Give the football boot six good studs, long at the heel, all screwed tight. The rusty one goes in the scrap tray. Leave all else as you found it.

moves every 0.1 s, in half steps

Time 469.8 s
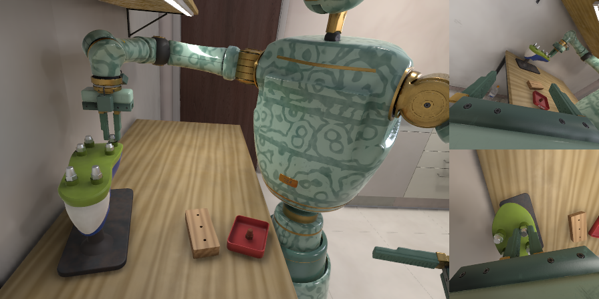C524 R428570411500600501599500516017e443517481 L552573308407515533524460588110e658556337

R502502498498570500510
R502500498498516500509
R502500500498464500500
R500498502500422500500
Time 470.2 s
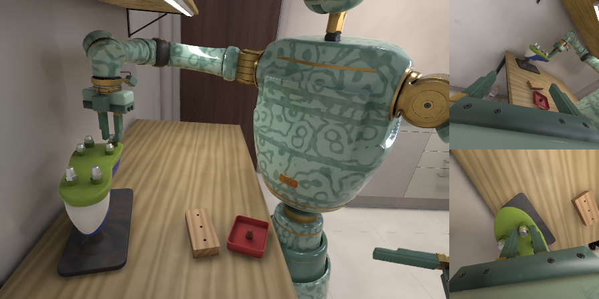C524 R429570411500600500599500490026e443519481 L552573308407515533524459588110e658556337

R500498502500398500500
R500498500500390500500
R500498500500390500500
R500498500500390500500
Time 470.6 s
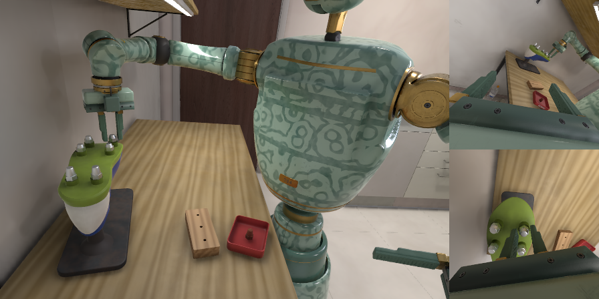C524 R428570411500600500584500554026e443517482 L552573308407515533524459588110e658556337

R500498500500388502500
R500500500500388502500
R500500502502390500500e500484496
R500498502502390500500
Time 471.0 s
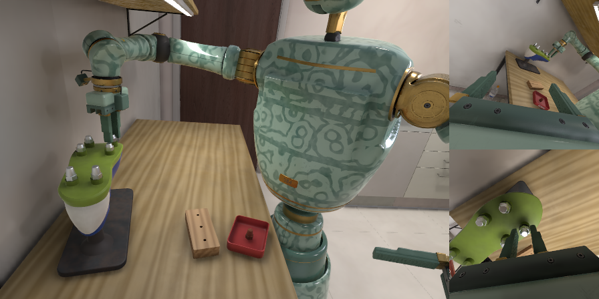C524 R428570411500600500507500600026e443514481 L552573308407515533524460588110e658556337

R500498500500388500500
R502498500500388500500
R502500502500388502500
R500498500500390502500
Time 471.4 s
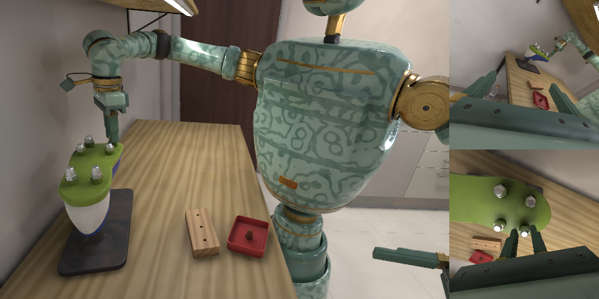C524 R428570411500600500439500579026e443512482 L552573308407515533524459588110e659556337

R500500500502390500500
R500498500502390500500
R500498502500388500500e500488500
R500498502500388500500
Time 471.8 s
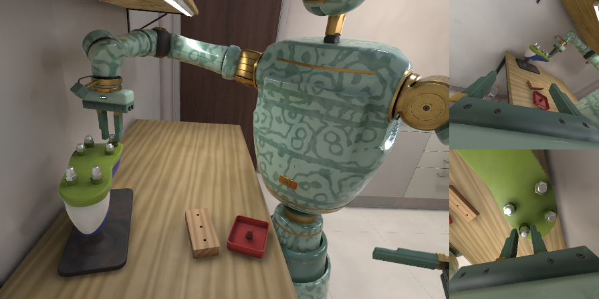C524 R428570411500600500401500510026e444510481 L552573308407515533524459588110e659556337

R500500502500392500500
R500500500500408500500
R500500500502432500494
R502500500500484500500
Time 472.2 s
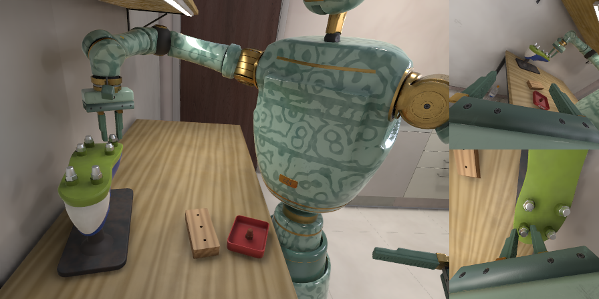C524 R428570411500600500422500437021e444509481 L552573308407515533524459588110e658556337

R502498500500538500494
R500498500500578500500
R500498500500600500494e498504500
R500498502498610500500
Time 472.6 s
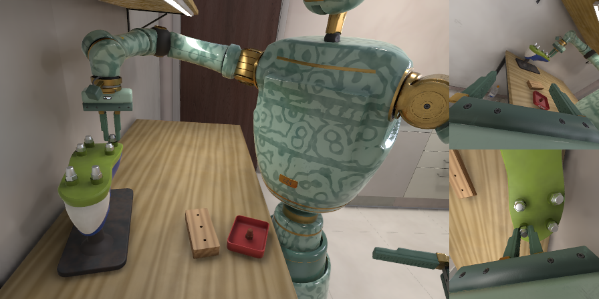C524 R428570411501600501402501480017e444510481 L552573308407515533524459588110e658556337

R500498502498610500500
R502498502498610500500
R502498502500612500500
R502498500500612500500e500500500
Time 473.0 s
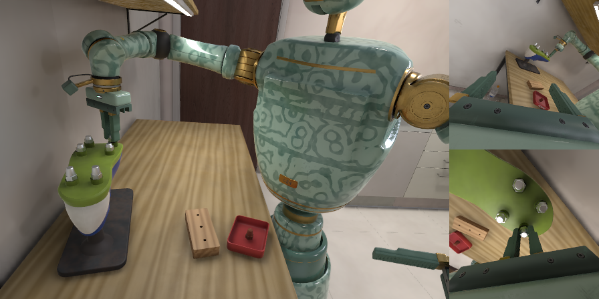C524 R428570411500600500419500558017e443512482 L552573308407515533524459588110e658556337

R502498500500612500500
R502498500500610500500
R504500500498610500500
R504500500498612500500
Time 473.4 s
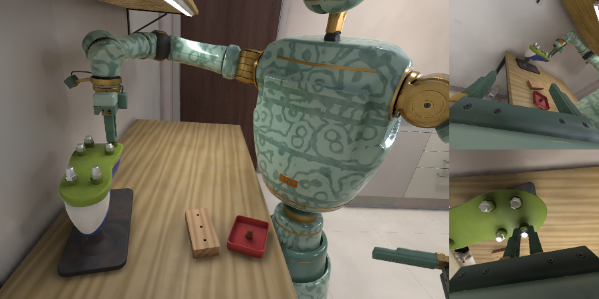C524 R428570411500600500488500599017e443513482 L552573308407515533524459588110e658556337

R504500500498610498500
R504500500498610498500
R504500498498610498500
R504500498498612498500
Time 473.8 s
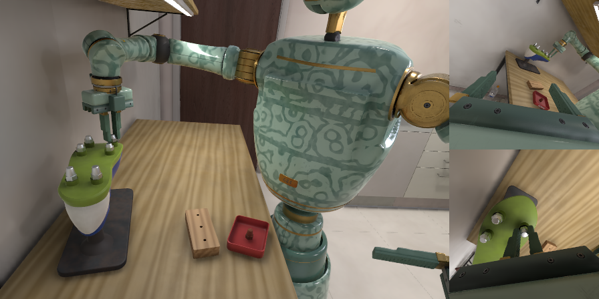C524 R428570411500600500565500576017e443516482 L552573308407515533524459588110e658556337

R504500498498610500500
R502500498498610500500e500504502
R502500498498608500500
R502500498498594500500
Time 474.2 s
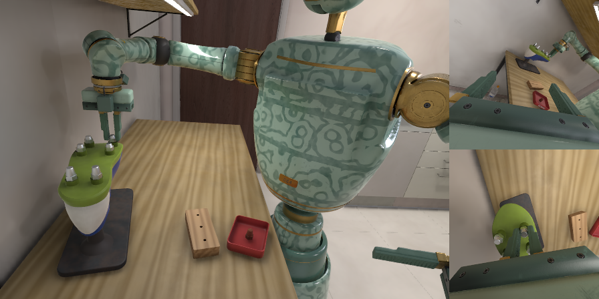C524 R428570412500600501600500505017e443518481 L552573308407515533524459588110e658556337

R502500498498572500500
R502500496498540500500
hold
hold
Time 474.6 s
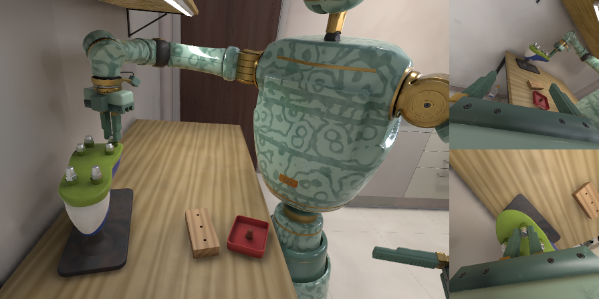C524 R428570412500600501596500471017e443519481 L552573308407515533524460588110e658556337

hold
R500500498498474500510
R500500500498446500509
R500500500500418500500
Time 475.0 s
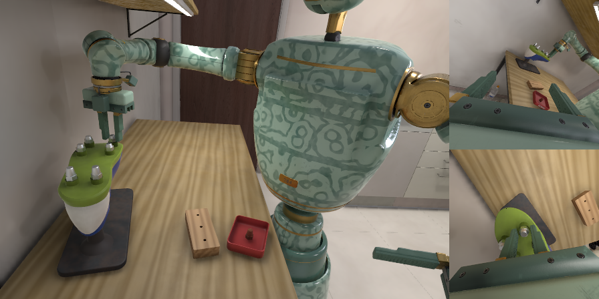C524 R428570411500600500599500489026e443518482 L552573308407515533524459588110e658556337

R500498502500400500500
R500498502500392500500
R500500500500388500500
R500500500500388500500
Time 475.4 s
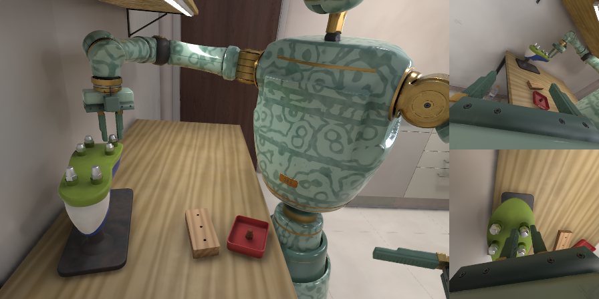C524 R428570411500600500578500562026e443517482 L552573308407515533524459588110e658556337

R500498500500388500500
R500498500500390502500
R502498500500390502500e502480502
R502500500502390500500
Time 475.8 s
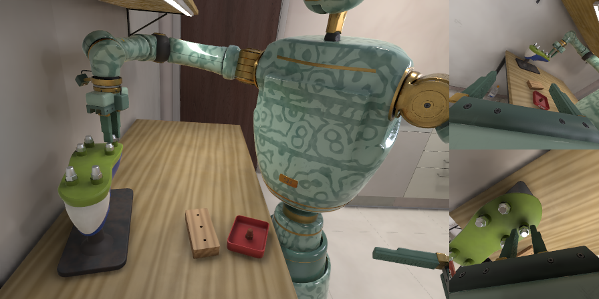C524 R428570411500600500508500600026e443514482 L552573308407515533524459588110e658556337

R500498500502388500500
R500500500500388500500
R500498502500390500500
R500498502500388502500
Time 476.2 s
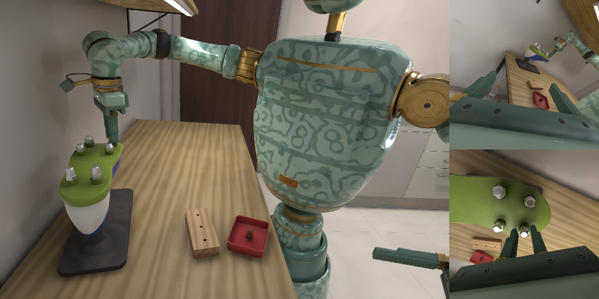C524 R428570411501600500440500580026e444512482 L552573308407515533524459588110e658556337

R500498500500388502500
R502500500502390500500
R502500500502390500500
R500498500500390500500
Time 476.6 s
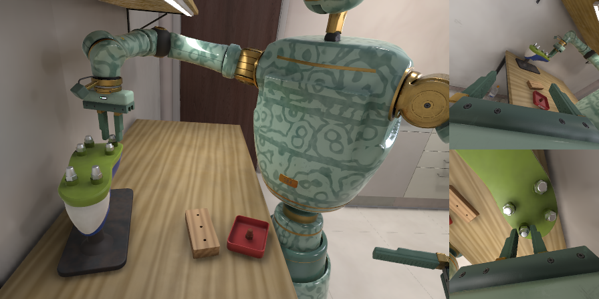C524 R428570411500600500400500500026e444510481 L552573308407515533524459588110e658556337

R500498502500392500500
R500500502500406500500
R500500500500432500494
R500500500500486500500
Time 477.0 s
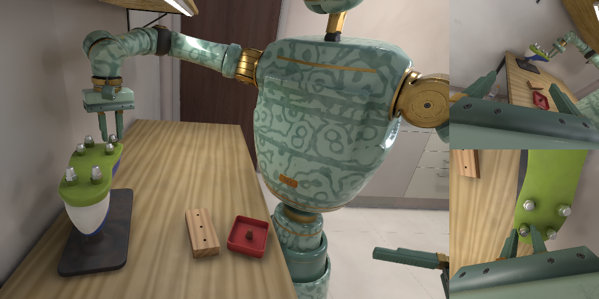C524 R428570411500600500422500438023e444509482 L552573308407515533524459588110e658556337

R500498500500538500494
R500498502500578500494
R500498500500600500500e498502500
R500498502500610500494
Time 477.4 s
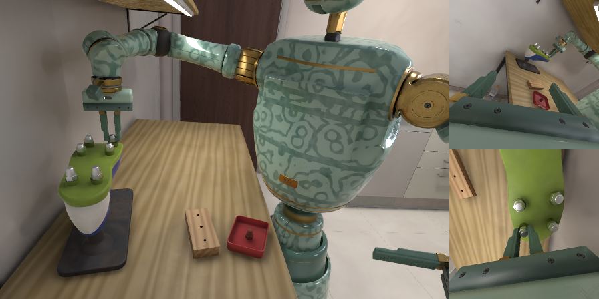C524 R428570411500600500402500481017e444510481 L552573308407515533524459588110e658556337

R500498502498612500500
R500498502498612500500
R500498502498610500500
R500498502498610500500
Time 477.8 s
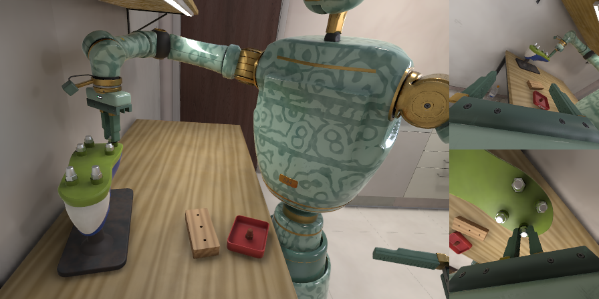C524 R428570411500600500419500559017e444512482 L552573308407515533524459588110e658556337

R500498502498612500500e498504498
R500498502500612500500
R502498502500610498500
R502498500498610500500
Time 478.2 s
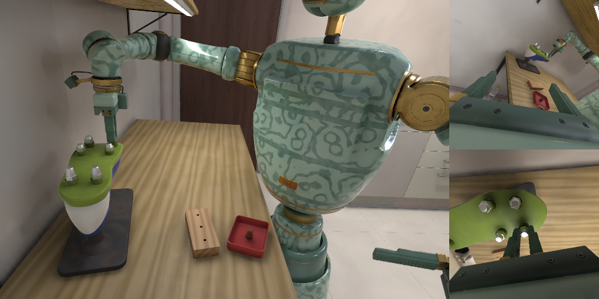C524 R428570411500600500489500599017e443514482 L552573308407515533524459588110e659556336

R502498502498610500500
R500500502498612500500
R500500502498610500500
R500500502498612500500e500504500
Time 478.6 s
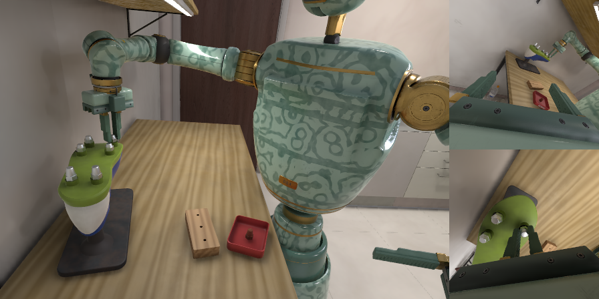C524 R428570411500600500565500576017e443516482 L552573308407515533524459588110e659556337

R500500500498612500500
R500500500498610500500
R500500500498608500500
R500500500498592500500
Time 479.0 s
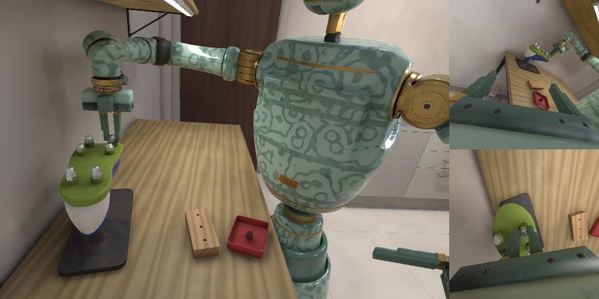C524 R428570411500600501600500505017e443518482 L552573308407515533524459588110e658556337

R500500500498572500500
R500500500498540500500
R500500500498514500500
hold
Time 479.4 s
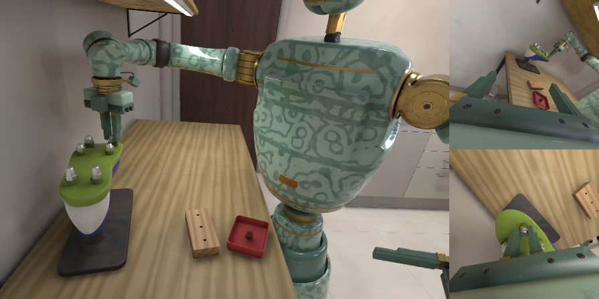C524 R428570411500600500596500472017e443519482 L552573308407515533524459588110e658556337

hold
hold
hold
R500498500500474500510
R500498500500446500509
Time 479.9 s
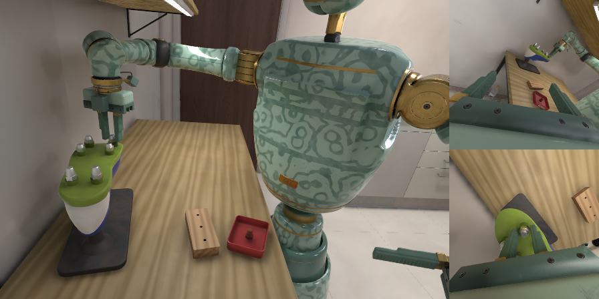C524 R428570411501600500599500484027e443519482 L552573308407515533524459588110e658556337

R500498500500420500500
R500498502500400500500
R502498502500390502500
R500500500500388502500
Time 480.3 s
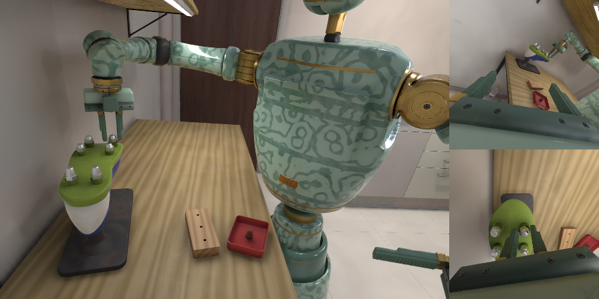C524 R428570411500600500584500554026e443517482 L552573308407515533524459588110e658556337

R500500500502390500500e502480500
R500500500502390500500
R502498500500388500500
R502498500500388500500
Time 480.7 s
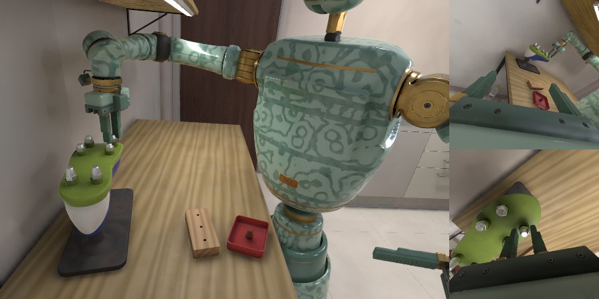C524 R428570411501600500517500599026e443514482 L552573308407515533524459588110e658556337

R500498500500390500500
R500498500500390502500
R500500502500390502500
R500498500500388500500
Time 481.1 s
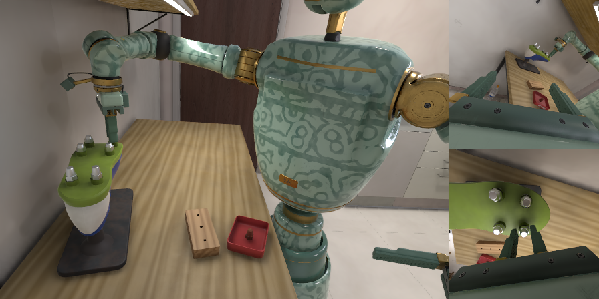C524 R428570411500600500440500580026e444513482 L552573308407515533524459588110e658556337

R500498500502388500500
R502498500502388502500
R502500500500388500500
R500500500500388500500
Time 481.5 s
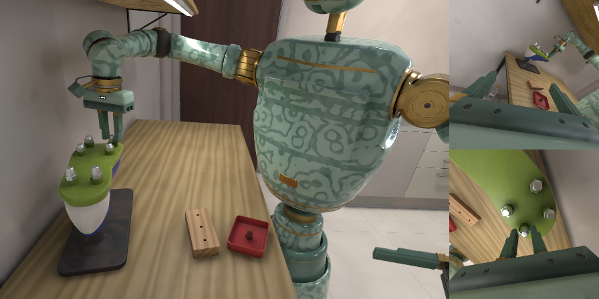C524 R428570411500600500400500510026e444511481 L552573308407515533524459588110e658556337

R500500502502390500500
R500498500502392500500e502484498 Le502500500
R500498500500408500500
R500498500500432500494
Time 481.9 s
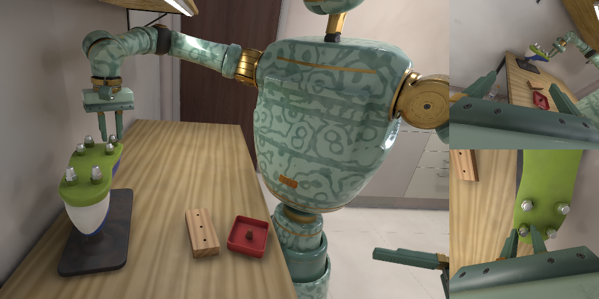C524 R428570411500600500419500441023e444509481 L552573308407515533524459588110e658556337

R502498502500484500500
R500500502500538500494
R500500500500578500500
R500500500498602500494
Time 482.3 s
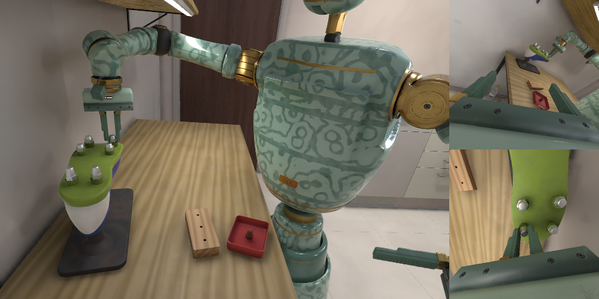C524 R428570411500600501405500470017e444509481 L552573308407515533524459588110e658556337

R500500500498610500500
R500500502498612500500
R500500502498612500500
R500500502498610500500e498504498
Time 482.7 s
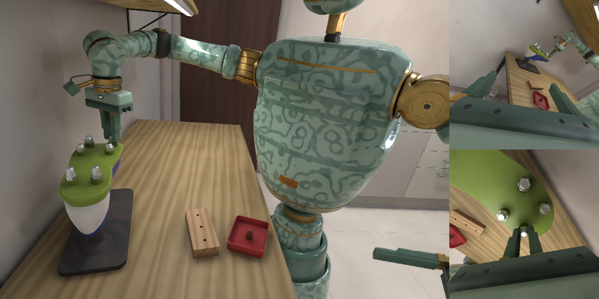C524 R428570411500600500409500541017e444512482 L552573308407515533524459588110e658556337

R500500500498610500500
R500500500500612500500
R500500502498612500500
R500500502498610500500
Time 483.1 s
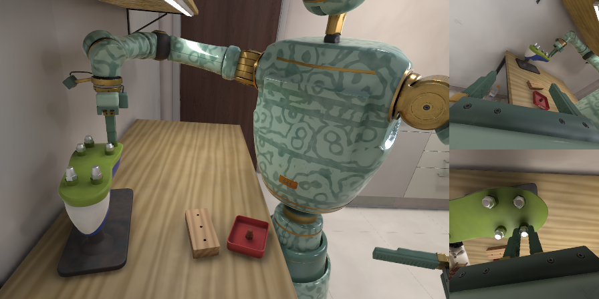C524 R428570411500600500468500595017e443513482 L552573308407515533524459588110e659556337

R500500502498612498500
R502500500498612498500
R500500500498612500500
R500500500500610500500e500502500
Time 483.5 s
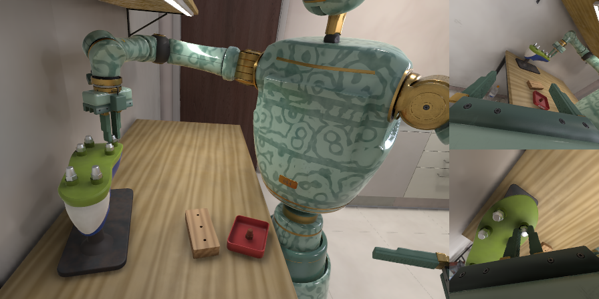C524 R428570411500600500557500583017e443516482 L552573308407515533524459588110e659556337

R500500500498610500500
R500500500498612500500
R500500500498612500500
R500500500498608500500
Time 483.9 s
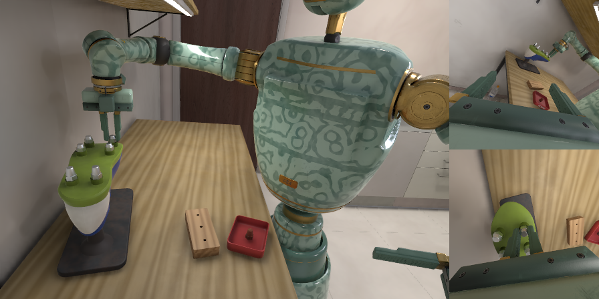C524 R428570411500600501599500515017e443517482 L552573308407515533524459588110e658556337

R500500500498592500500
R500500500498572500500
R500500500498540500500
R500500500498514500500
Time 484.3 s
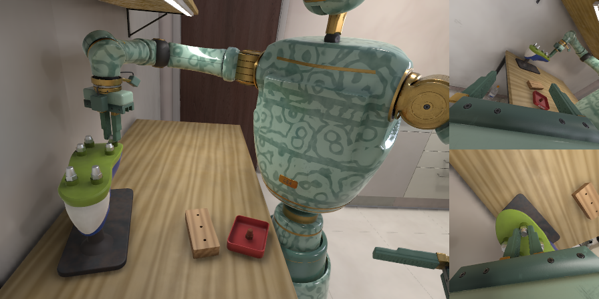C524 R428570411500600500596500472017e443519482 L552573308407515533524459588110e659556337

hold
hold
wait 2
R500502500500474500510
R500502500500446500509
